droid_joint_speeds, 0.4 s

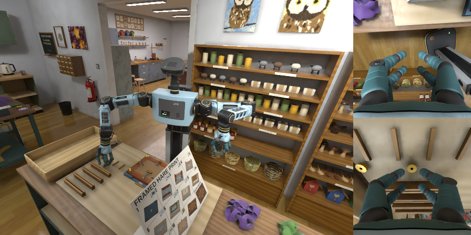R joints 70 71 -87 109 -112 71 147, 473 -333 45, 20 -5 -98, 26 97 0, 28, tips 18 -22 131, 19 23 131, -19 21 131, -19 -21 131. L joints 67 101 -56 132 -79 96 -76, 321 371 212, 0 0 -100, -32 -95 0, 21, tips 18 19 131, 19 -19 131, -19 -19 131, -19 19 131. Torso joints 722. Base. Camera 1159 336 787, -87 -25 -42, -29 96 4

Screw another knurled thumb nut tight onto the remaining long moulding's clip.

[-0.03, -0.01, -0.01, -0.02, -0.02, -0.03, 0.00, 0.75, 0.000, 0.000, 0.000, 0.000, 0.000, 0.000, 0.000, 0.000, 0.000, 0.000, 0.000, 0.000, 0.00, 0.00, 0.00, 0.00, 0.00, 0.00, 0.00, 0.81, 0.000, 0.000, 0.000, 0.000, 0.000, 0.000, 0.000, 0.000, 0.000, 0.000, 0.000, 0.000, 0.000, 0.000, 0.000, 0.000]
